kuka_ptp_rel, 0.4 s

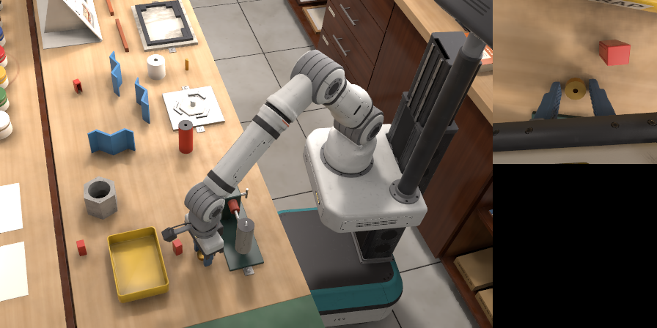R joints -35 34 90 0 56 -167, 538 335 13, 0 0 -100, 38 -92 0, 38. Torso joints 395. Camera 631 1062 1256, -15 -62 -77, -99 15 7

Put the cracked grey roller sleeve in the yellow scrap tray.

PTP_REL {A1 -0.06, A2 -3.40, A3 -1.36, A4 -0.39, A5 3.38, A6 0.74}
GRIP(66.1)
